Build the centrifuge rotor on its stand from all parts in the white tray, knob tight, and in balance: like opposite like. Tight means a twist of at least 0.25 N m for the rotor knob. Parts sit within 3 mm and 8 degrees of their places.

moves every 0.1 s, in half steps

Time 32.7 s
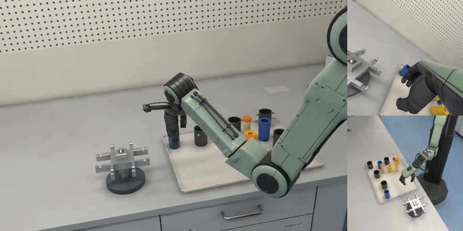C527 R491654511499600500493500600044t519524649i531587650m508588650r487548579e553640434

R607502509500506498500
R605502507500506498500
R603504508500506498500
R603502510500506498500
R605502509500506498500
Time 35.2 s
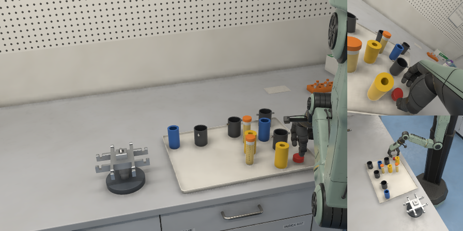C527 R600679519500600500512500599044t519524649i531587650m508588650r487548580e582648409

R500500500500502500500
R500504500
R499520502
R499536502t500502500i500498500m500498500
R500544500t500505500i500495500m500495500
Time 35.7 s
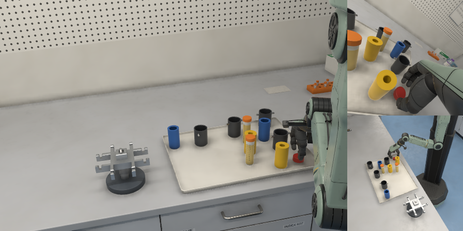C527 R600684520500600500513500599042t519525649i531586650m508587650r487548580e582648408

R500540498
R500522498t500504500i500495500m500495500
Rt500504500i500495500m500495500
R500500500t500499500i500495500m500498500
Rt500505499i499498499m500498499
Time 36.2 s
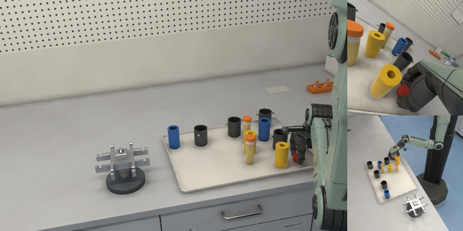C527 R600688520500600500513500599034t519528649i531580650m508581650r487548580e582647407

Rt501515496i499495498m500494497r500501497
Rt502525493i498491497m500490496r500500496
Rt503525493i499489497m500489496
R500500500i498488497r500500497
Rm500488496r500500497
R498502500i498488497r500500497
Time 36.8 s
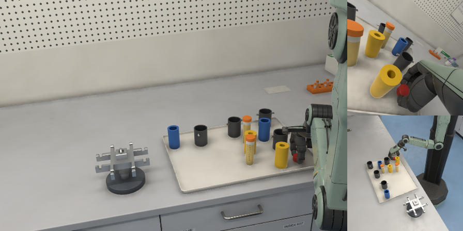C527 R600689520500600500513500599030t520531648i531580650m508581649r487549574e582647407

Rt502524493r500501497
Rr500501497
hold
Rr500501497
R500486500
